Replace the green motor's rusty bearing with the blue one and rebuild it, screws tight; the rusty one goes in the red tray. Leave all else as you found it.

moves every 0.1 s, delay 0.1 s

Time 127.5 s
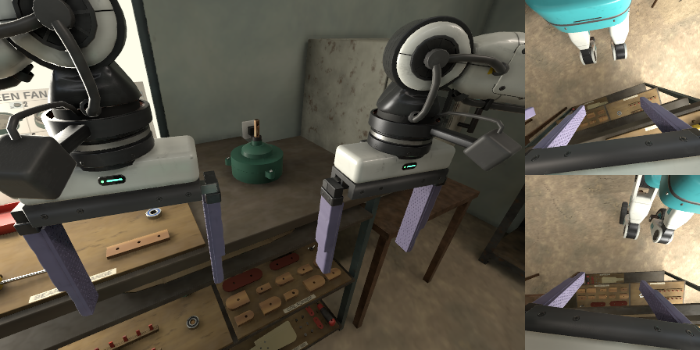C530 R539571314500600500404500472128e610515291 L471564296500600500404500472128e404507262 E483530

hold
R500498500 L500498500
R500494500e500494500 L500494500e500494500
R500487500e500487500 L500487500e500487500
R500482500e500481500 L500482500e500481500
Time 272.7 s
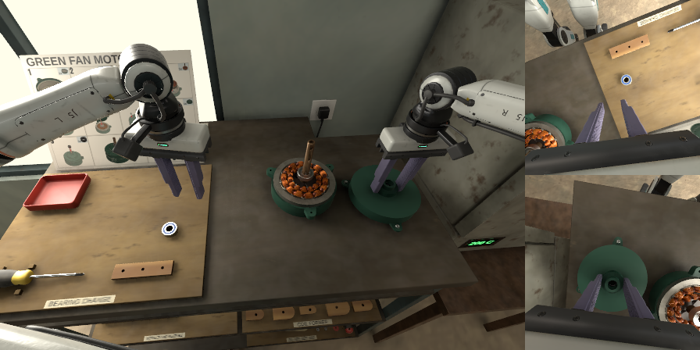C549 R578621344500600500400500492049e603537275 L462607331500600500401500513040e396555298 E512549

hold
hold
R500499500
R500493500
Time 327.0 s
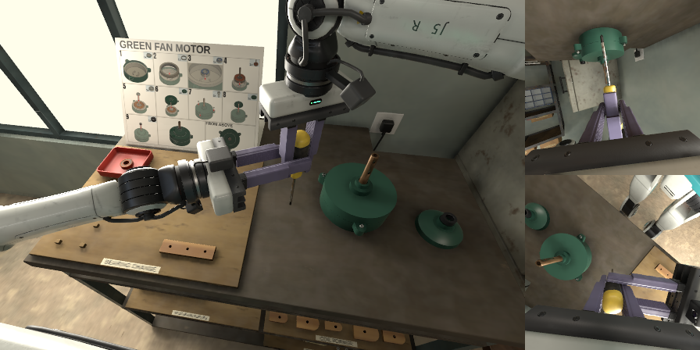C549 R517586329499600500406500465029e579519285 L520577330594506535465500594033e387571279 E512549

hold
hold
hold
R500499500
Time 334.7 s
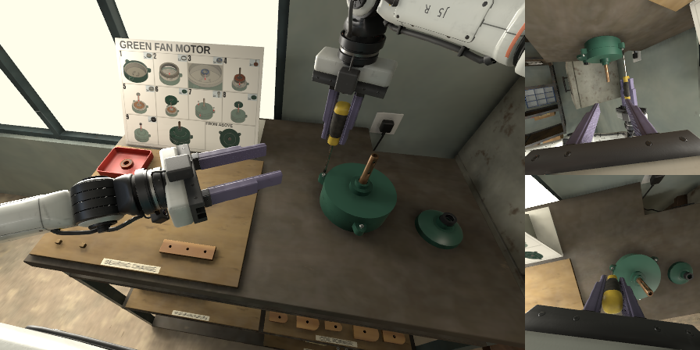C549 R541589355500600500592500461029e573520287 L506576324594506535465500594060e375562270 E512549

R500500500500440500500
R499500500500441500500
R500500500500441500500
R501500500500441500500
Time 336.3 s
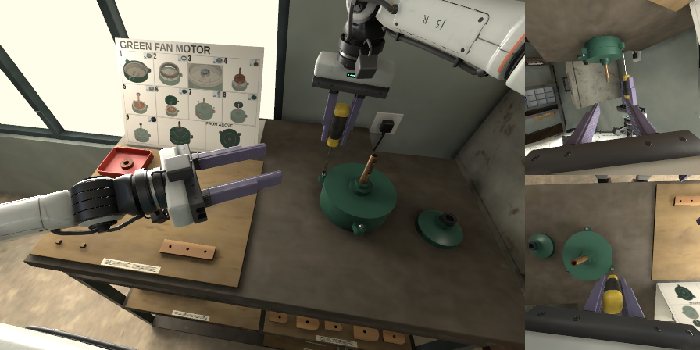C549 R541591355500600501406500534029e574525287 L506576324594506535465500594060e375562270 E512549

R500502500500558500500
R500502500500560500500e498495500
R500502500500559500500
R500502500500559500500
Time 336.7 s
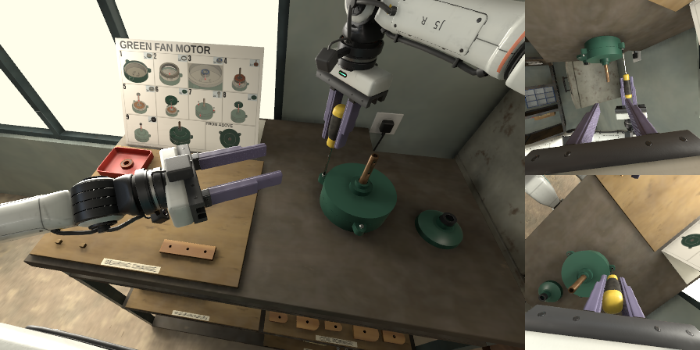C549 R541591355500600501457500590029e574524287 L506576324594506535465500594060e375562270 E512549

R500502500500560500500
R500502500500560500500
R500502500500560500500
R500502500500559500500
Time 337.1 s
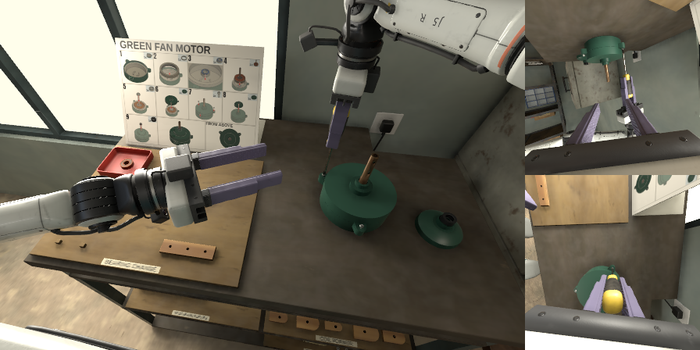C549 R541591355501600500553500585029e573522287 L506576324594506535465500594060e375562270 E512549

R500502500500559500500
R500502500500560500500
R500502500500560500500
R500502500500560500500
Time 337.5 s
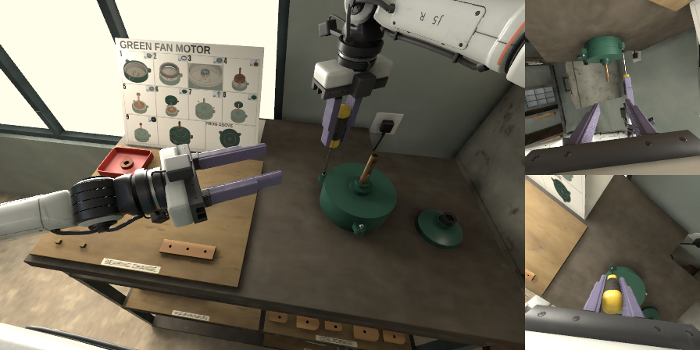C549 R541591355500600500597500522029e573522287 L506576324594506535465500594060e375562270 E512549

R499502500500559500500
R499502500500559500500
R499502500500560500500
R500502500500560500500e499494499
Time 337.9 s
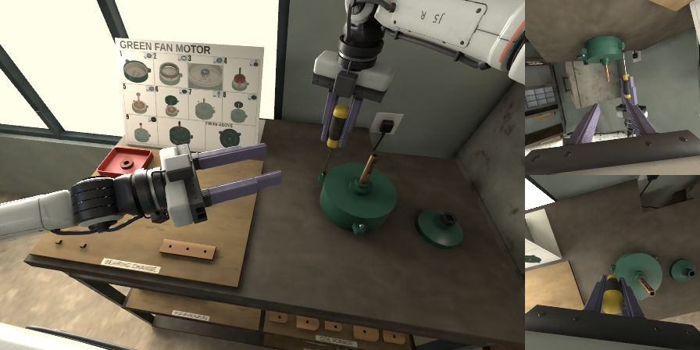C549 R541591355500600499571500430029e572521287 L506576324594506535465500594060e375562270 E512549

R500502500500560500500
R499502500500559499500
R499502500500559499500
R500502500500556500500
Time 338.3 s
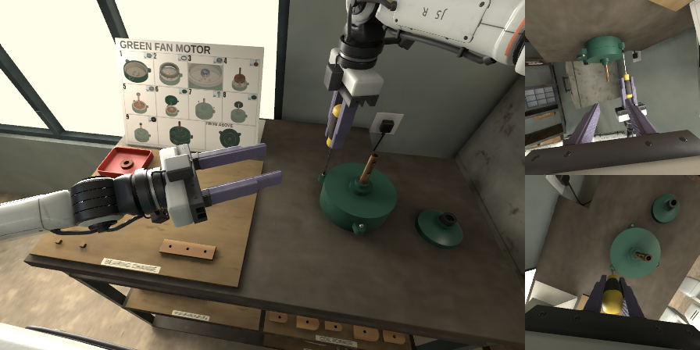C549 R541591355500600500501500400029e572519287 L506576324594506535465500594060e375562270 E512549

R501502500500535500500
R500501500500513500500
R500501500500502500500
hold
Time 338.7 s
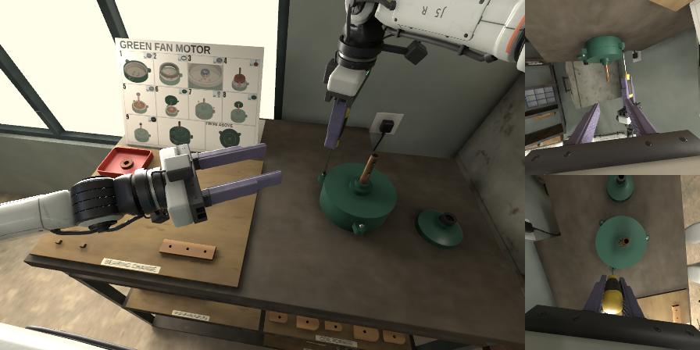C549 R541591355500600500449500414029e572518287 L506576324594506535465500594060e375562270 E512549

hold
R500498500
R500494500500496500500
R500494500500475500500
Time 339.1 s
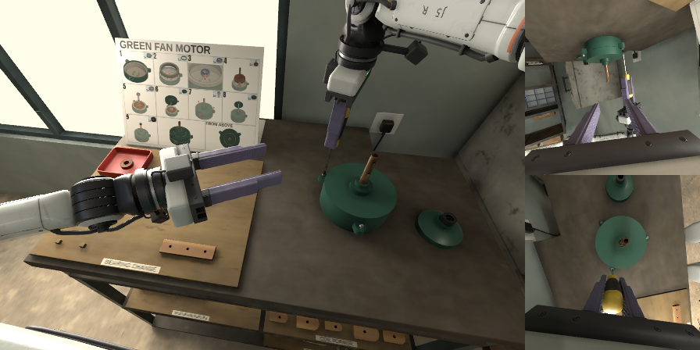C549 R541591355500600500450500414029e572518287 L506576324594506535465500594060e375562270 E512549

R500497500500453500500
R500500500500443500500
R500500500500441500500
R500499500500440500500
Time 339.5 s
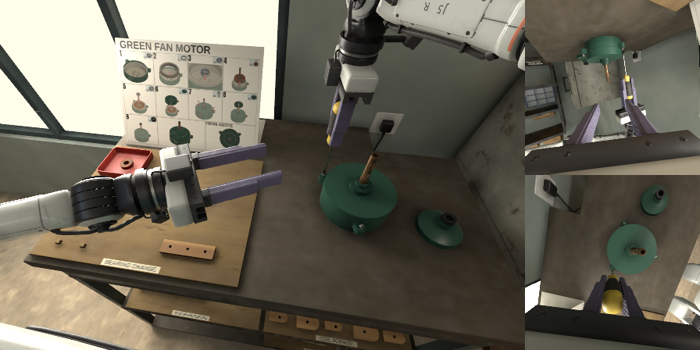C549 R541589355500600500506500400029e572518287 L506576324594506535465500594060e375562269 E512549

R500500500500441500500
R500500500500441500500
R500500501500441500500
R500499500500441500500
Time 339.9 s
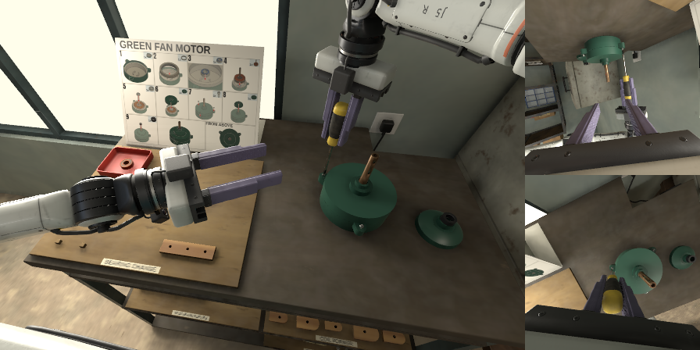C549 R541589355500600499581499442029e572520287 L506576324594506535465500594060e375562269 E512549

R500500500500440500500
R500500500500440500500
R500500500500441500500
R500500500500441500500
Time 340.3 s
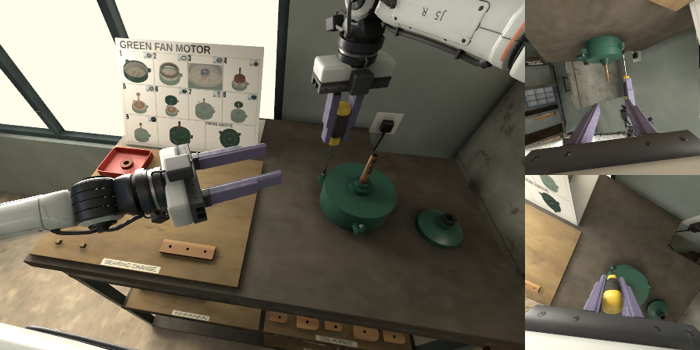C549 R541589355501600500596499527029e573521287 L506576324594506535465500594060e375562270 E512549

R500500500500441500500
R500499500500441500500
R500500500500440500500e500499501
R500500500499440500500
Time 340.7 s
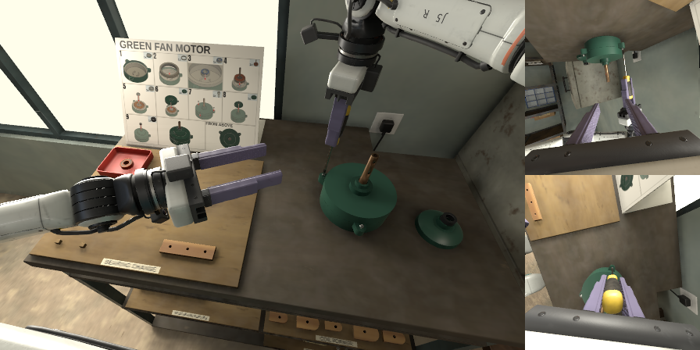C549 R541589355501600501539499592029e574522287 L506576324594506535465500594060e375562269 E512549

R500499500499441500500
R500500500500441500500
R500500500500441500500
R500500500500441500500
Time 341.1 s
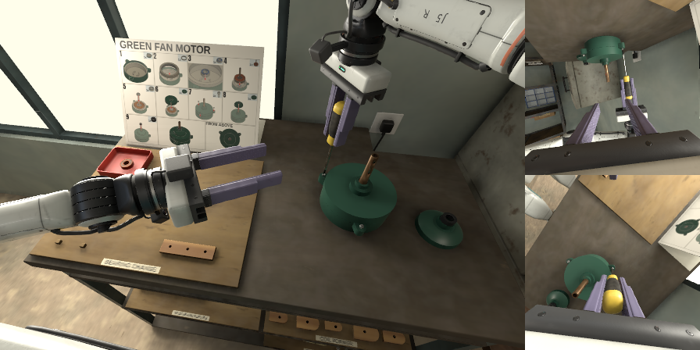C549 R541589355500600501453500588029e574523287 L506576324594506535465500594060e375562269 E512549

R500500500500444500500
R500504500500465500500
R500507500500492500500
R500505500500523500500
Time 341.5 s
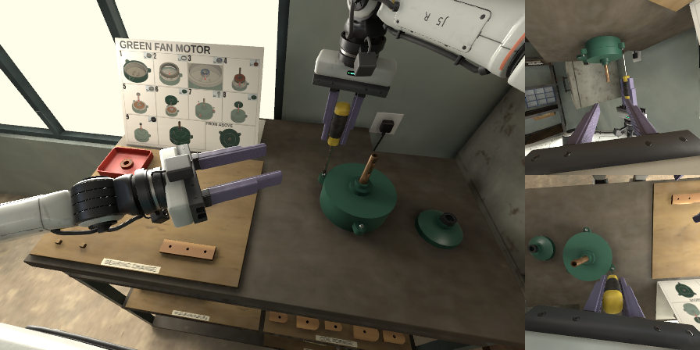C549 R541590355499600500406499533029e574524287 L506576324594506535465500594060e375562270 E512549

R499503500500547500500
R500502500500558500500
R500502500500559500500
R500502500500560500500
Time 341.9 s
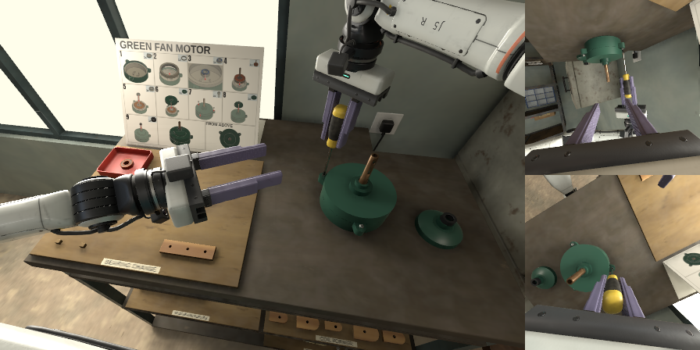C549 R541591355500600501438500579029e574524287 L506576324594506535465500594060e375562270 E512549

R500502500500560500500
R500502500500560500500e499496499
R500502500500560500500
R500502500500560500500
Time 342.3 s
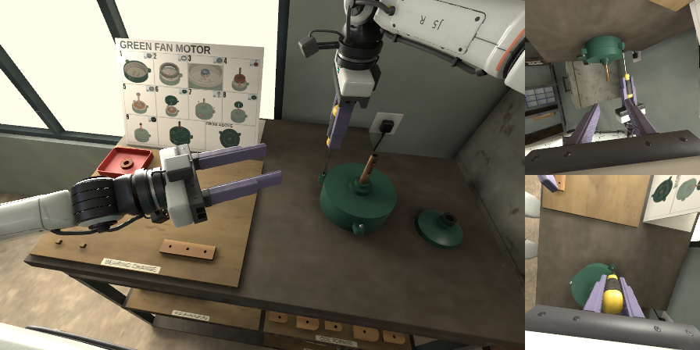C549 R541591355501600500522500598029e574523287 L506576324594506535465500594060e375562270 E512549

R500502500500560500500
R500502500500560500500
R500502500500560500500
R499502500500560500500
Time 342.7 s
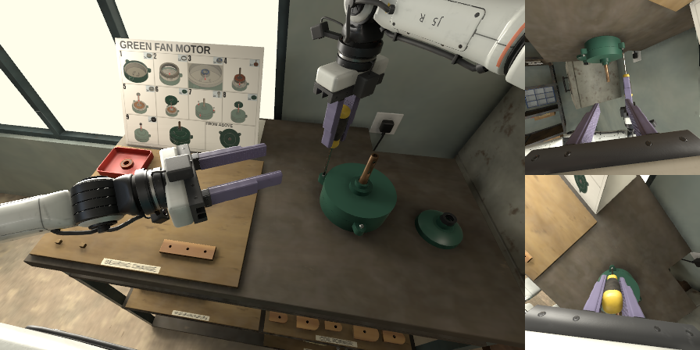C549 R541591355501600500590500544029e573522287 L506576324594506535465500594060e375562270 E512549

R499502500500560500500
R499502500500560500500
R500502500500560500500
R500502500500560500500e499494499
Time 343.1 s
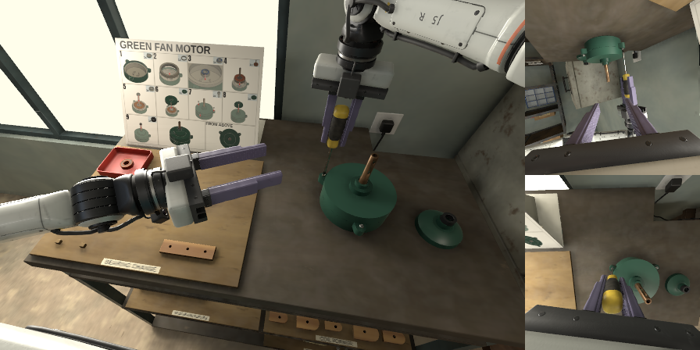C549 R541591355500600499590499457029e572522287 L506576324594506535465500594060e375562270 E512549

R499502500500560500500
R499502500500559500500
R499502500500559500500
R500502500500560500500
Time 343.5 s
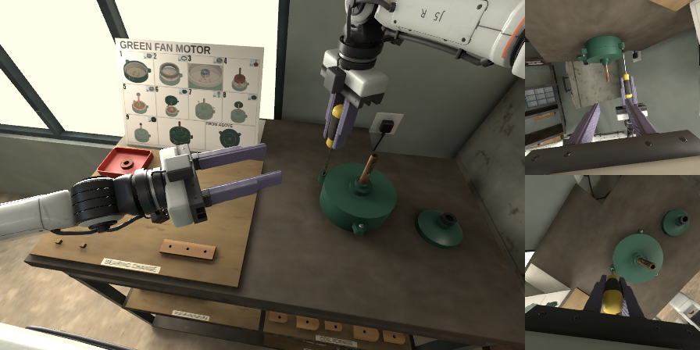C549 R541591355500600500523500403029e572519287 L506576324594506535465500594060e375562270 E512549

R500502500500556500500
R500502500500535500500
hold
R500501500500502500500
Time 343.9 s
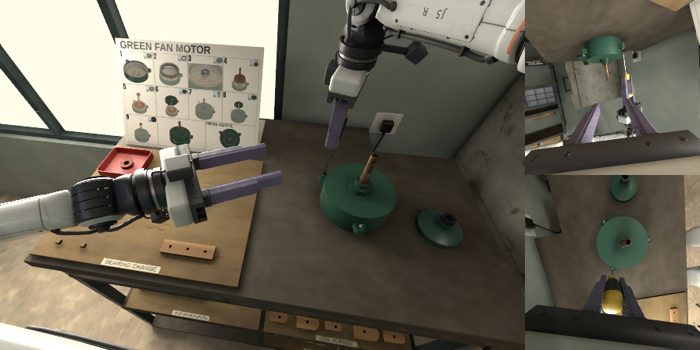C549 R541591355500600500451500413029e572518287 L506576324594506535465500594060e375562270 E512549

hold
hold
R500498500
R500494500500496500500
R500494500500475500500
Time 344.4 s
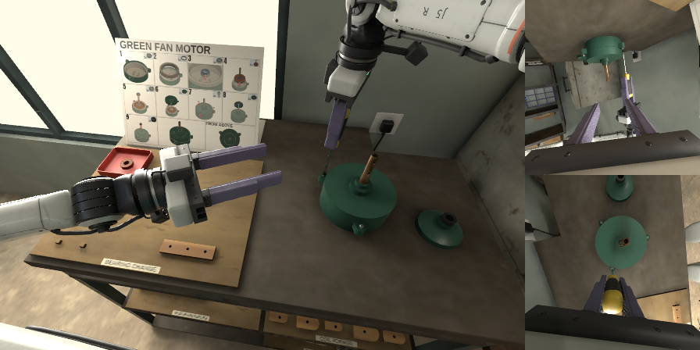C549 R541591355500600500450500414029e572518287 L506576324594506535465500594060e375562270 E512549

R500497500500453500500
R500500500500443500500
R500500501500441500500
R500500500500440500500
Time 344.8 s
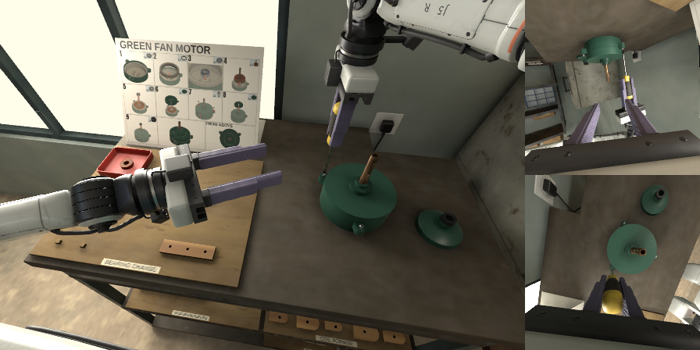C549 R541590355500600500506500400029e572519287 L506576324594506535465500594060e375562269 E512549

R500499500501440500500
R500499500501441500500
R500500500500441500500
R500500500500441500500
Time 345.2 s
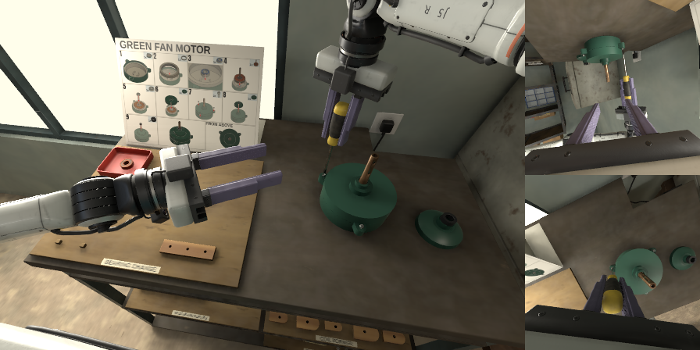C549 R541590355500600500582500442029e573520287 L506576324594506535465500594060e375562270 E512549

R500500500500441500500
R500500500500441500500
R500500500500440500500
R500500500500440500500
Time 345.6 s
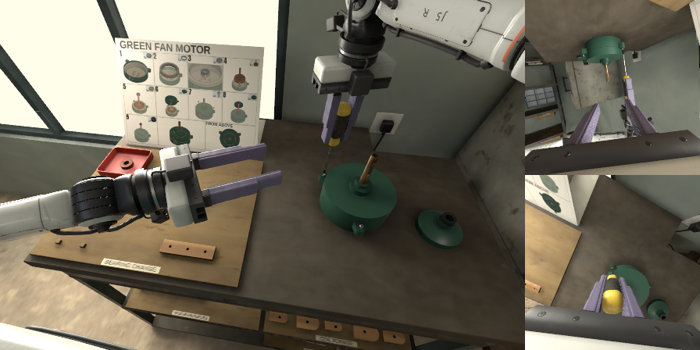C549 R541590355500600500596500527029e573522287 L506576324594506535465500594060e375562270 E512549

R500500500500441500500
R500500500500441500500
R500500500500441500500
R500500500500441500500e499499501
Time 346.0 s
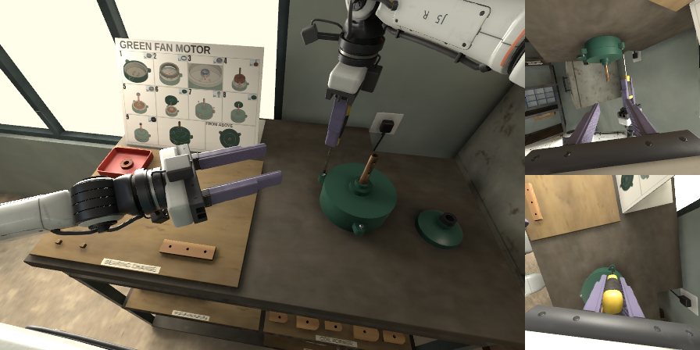C549 R541590355500600500539500592029e574523287 L506576324594506535465500594060e375562270 E512549

R500500500500441500500
R500499500500440500500
R500499500500440500500
R500500500500441500500
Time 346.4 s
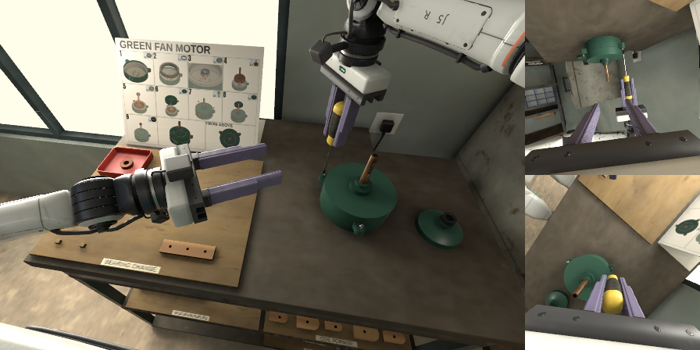C549 R541590355500600501453499588029e574523287 L506576324594506535465500594060e375562270 E512549

R500501500500445499500
R500504500500465499500
R499506500500492500500
R500505500500523500500
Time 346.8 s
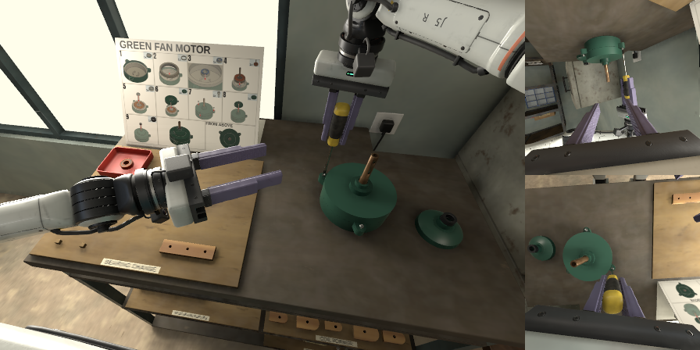C549 R541590355500600500406500533029e574524287 L506576324594506535465500594060e375562270 E512549

R500503500500547500500
R500502500500558500500
R500502500500560500500
R500502500500560500500
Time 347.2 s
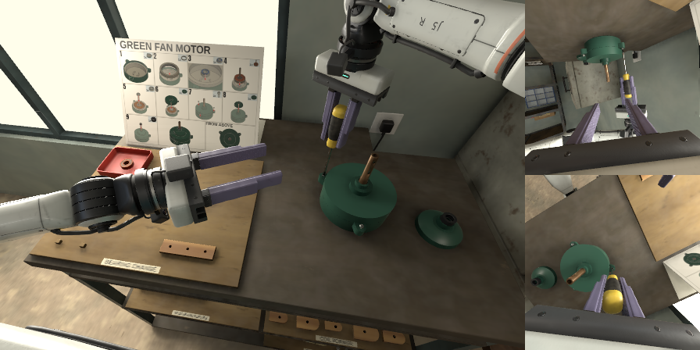C549 R541591355500600500438500579029e574524287 L506576324594506535465500594060e375562270 E512549

R500502500500560500500
R500502500500560500500
R500502500501560500500e501495499
R500502499501560500500
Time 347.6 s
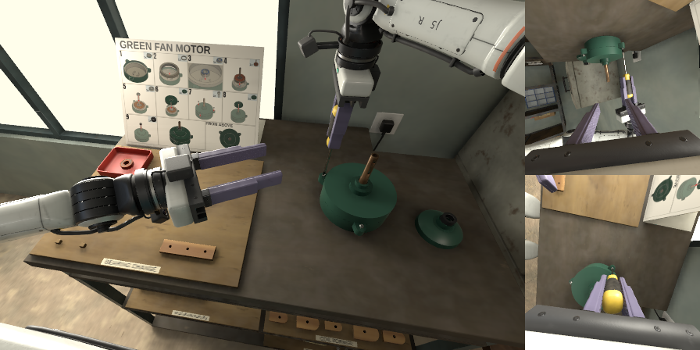C549 R541591355501600500522500597029e573524288 L506576324594506535465500594060e375562270 E512549

R500502500500560500500
R500502500500559501500
R500502500500559500500
R500502500500560500500
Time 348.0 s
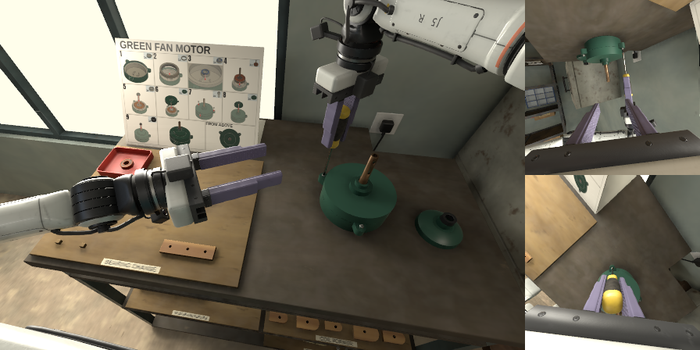C549 R541591355501600500590500544029e573522287 L506576324594506535465500594060e375562270 E512549

R499502500500560500500
R499502500500560500500
R499502500500560500500
R500502500500560500500
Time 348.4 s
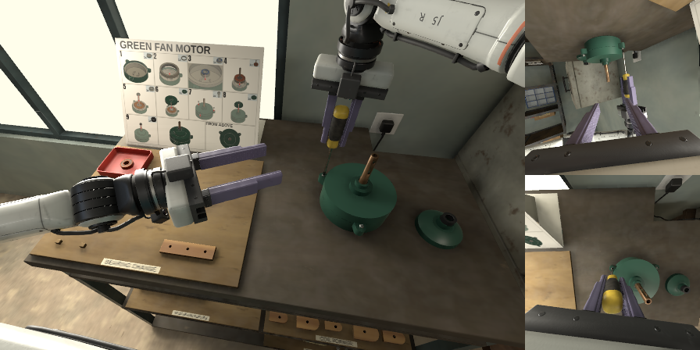C549 R541591355500600499590499457029e573522287 L506576324594506535465500594060e375562270 E512549

R500502500500559500500
R500502500500559500500e499494499
R500502500500560500500
R499502500500560499500
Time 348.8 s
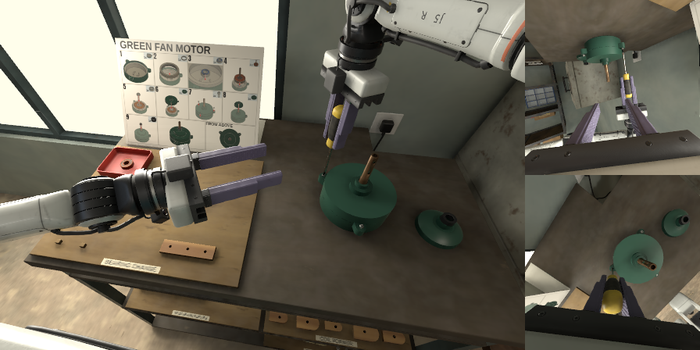C549 R541592355500600500523500403029e572520287 L506576324594506535465500594060e375562270 E512549

R499502500500556500500
R500502500500535500500
hold
R500501500500502500500
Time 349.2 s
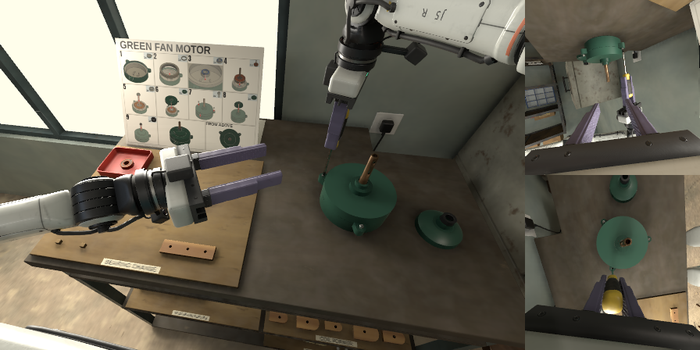C549 R541592355500600500450500413029e572518287 L506576324594506535465500594060e375562270 E512549

hold
hold
R500498500
R500494500500496500500
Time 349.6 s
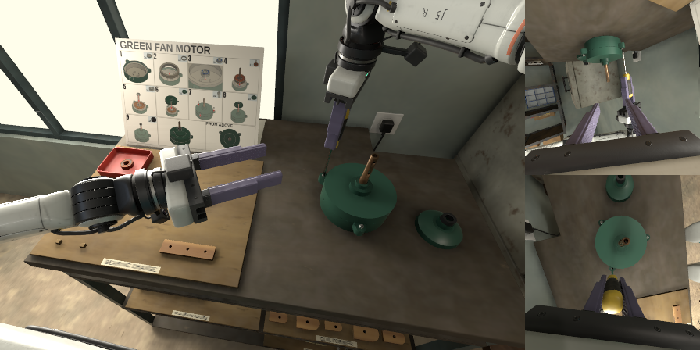C549 R541592355500600500450500414029e572518287 L506576324594506535465500594060e375562270 E512549

R500494500500475500500
R500497500500453500500
R500500500500443500500
R500500501500441500500
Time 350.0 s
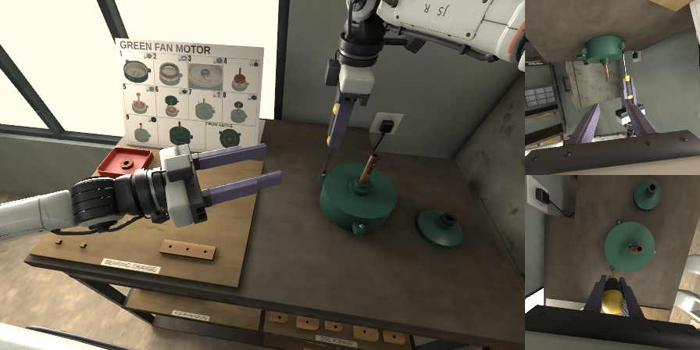C549 R541590355500600500495500400029e572518287 L506576324594506535465500594060e375562270 E512549

R500500500500440500500
R500499500500440500500
R500499500501441500500
R500500500500441500500
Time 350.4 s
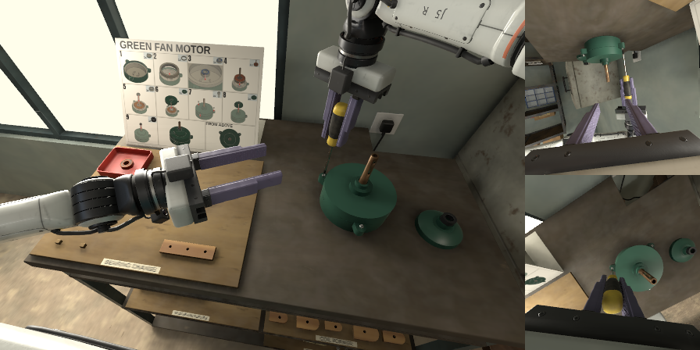C549 R541590355500600500575500434029e572520287 L506576324594506535465500594060e375562269 E512549

R500500500500441500500
R500500500500441500500
R500500501500441500500
R500500500500440500500
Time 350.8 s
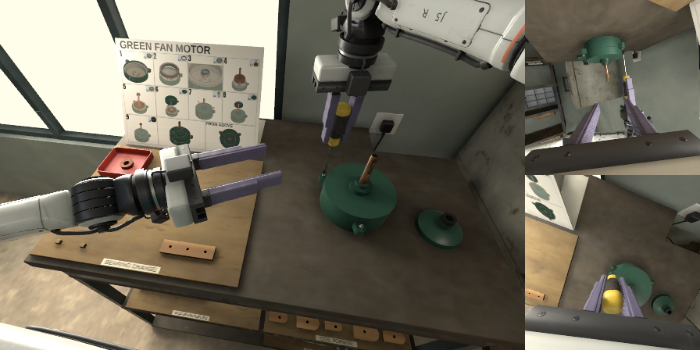C549 R541590355500600500599500516029e573522287 L506576324594506535465500594060e375562269 E512549

R500500500500440500500
R500499500500441500500
R500500500500441500500
R500500500500441500500
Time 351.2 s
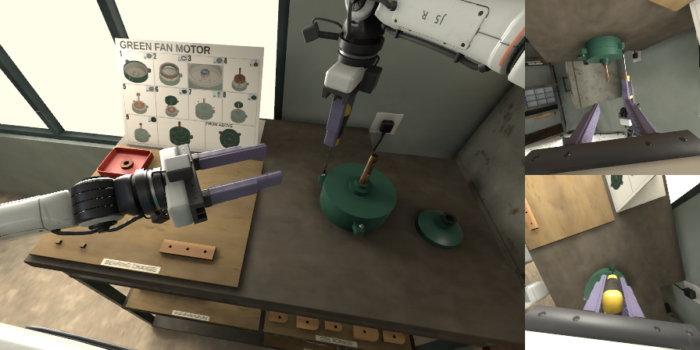C549 R541590355500600500549499587029e573523287 L506576324594506535465500594060e375562269 E512549

R500500500500441500500
R500500500500440500500
R500500500500440500500
R500499500500441500500
